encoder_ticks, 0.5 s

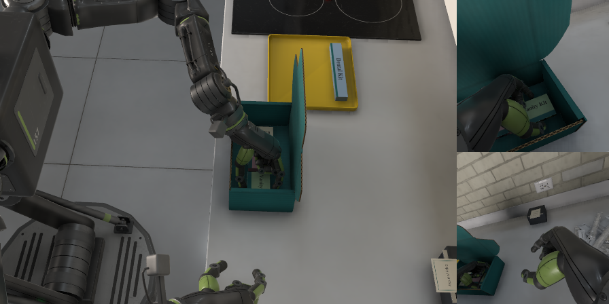R joints 37 65 -1 98 95 -70 47, 509 -341 193, 17 80 -57, 98 -21 0, 24, tips 15 20 124, 15 74 126, 6 43 74, -10 40 66, -21 39 60. L joints 85 20 -87 95 52 -63 92, 545 -65 19, 0 -42 -91, -100 0 0, 35, tips 15 -13 124, 15 -81 125, 6 -44 72, -10 -40 63, -21 -39 57. Torso joints 333. Base. Camera 506 -711 1023, -2 58 -81, 100 5 0
2471,2783,2032,3167,3124,1250,2580,24,15,20,124,15,74,126,6,43,74,-10,40,66,-21,39,60,3015,2274,1057,3130,2635,1332,3090,35,15,-13,124,15,-81,125,6,-44,72,-10,-40,63,-21,-39,57,333,0,0,2048

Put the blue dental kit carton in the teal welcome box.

2472,2783,2031,3167,3124,1250,2581,24,15,19,124,15,75,126,6,43,74,-10,40,65,-21,39,60,3114,2332,1114,3173,2764,1253,3027,22,15,-21,124,15,-72,125,6,-44,74,-10,-40,66,-21,-39,59,333,0,0,2048
